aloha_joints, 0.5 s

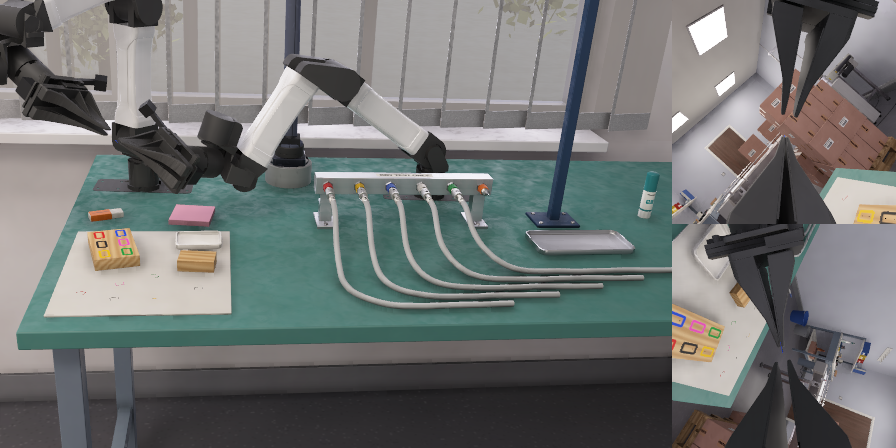R joints -38 -3 107 73 26 -14, 329 -320 202, 56 70 -44, 4 51 86, 8. L joints 70 54 92 -76 123 106, 332 -285 181, 78 -56 29, -6 -52 -85, 0. Camera 1618 -42 597, -91 9 -40, 7 100 6
[1.223, 0.946, 1.601, -1.324, 2.140, 1.854, 0.01, -0.657, -0.044, 1.870, 1.269, 0.455, -0.236, 0.11]

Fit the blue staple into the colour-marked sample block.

[1.223, 0.946, 1.601, -1.324, 2.142, 1.855, 0.00, -0.597, -0.063, 1.916, 1.156, 0.464, -0.113, 0.11]
